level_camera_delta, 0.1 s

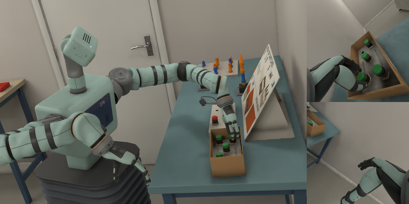R -183 604 887, 0 100 0, 93 0 -36, 81, tips 13 -10 103, 18 89 104, 4 90 105. L 159 749 1284, 2 100 -2, -23 2 97, 29, tips 12 -18 105, 19 -60 106, 3 -59 105. Base. Camera 823, -8 39 92, 98 19 0

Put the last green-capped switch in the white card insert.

R500500500t500500500i500500500m500500500 L500500500500500500503t501501500i499499500m500497500 B500500500
